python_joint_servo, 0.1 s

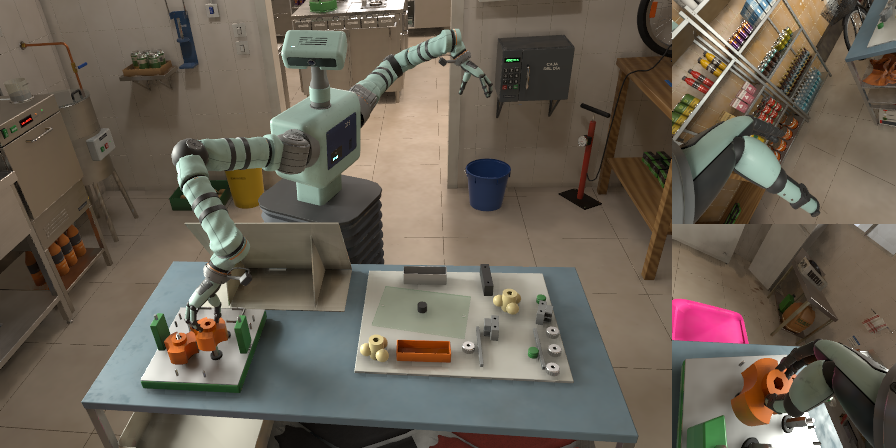R joints 83 135 -115 101 -137 81 -92, 125 -732 141, 1 -2 -100, -47 -88 1, 29, tips 12 19 104, 20 60 105, 5 60 105. L joints -30 92 61 111 123 -94 46, 359 470 330, 0 0 -100, -100 0 0, 81, tips 13 10 103, 18 -89 104, 3 -89 105. Torso joints 302. Base. Camera 957 -1378 1003, -47 70 -53, 85 51 -9
right.servo_j([1.452, 2.353, -2.013, 1.766, -2.393, 1.407, -1.606])
right.gripper.move(0.029)
right.move_thumb(0.012, 0.019, 0.104)
right.move_index(0.020, 0.060, 0.105)
right.move_middle(0.005, 0.060, 0.105)
left.servo_j([-0.523, 1.608, 1.062, 1.940, 2.143, -1.647, 0.795])
left.gripper.move(0.081)
left.move_thumb(0.013, 0.010, 0.103)
left.move_index(0.018, -0.089, 0.104)
left.move_middle(0.003, -0.089, 0.105)
torso.move(0.302)
base.move(0.000, 0.000, 0.000)

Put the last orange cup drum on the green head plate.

right.servo_j([1.412, 2.337, -2.005, 1.764, -2.370, 1.372, -1.574])
right.gripper.move(0.014)
right.move_thumb(0.014, 0.042, 0.097)
right.move_index(0.019, 0.049, 0.103)
right.move_middle(0.005, 0.049, 0.101)
left.servo_j([-0.523, 1.608, 1.063, 1.940, 2.143, -1.647, 0.795])
